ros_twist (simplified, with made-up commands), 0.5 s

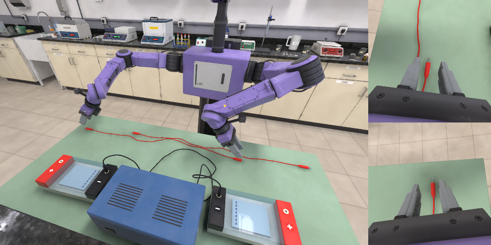R 506 -564 75, 13 -56 -81, -97 -23 0, 38. L 417 215 60, -2 65 -76, 100 4 0, 38. Base. Camera 974 178 583, -75 -29 -59, -37 93 1

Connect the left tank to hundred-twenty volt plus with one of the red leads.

right_twist: {linear: {x: -0.002, y: -0.002, z: -0.020}, angular: {x: -0.01, y: 0.00, z: -0.11}}
right_gripper: {position: 0.038}
left_twist: {linear: {x: 0.000, y: 0.000, z: 0.000}, angular: {x: 0.00, y: 0.00, z: 0.00}}
left_gripper: {position: 0.038}
cmd_vel: {linear: {x: 0.000, y: 0.000}, angular: {z: 0.000}}
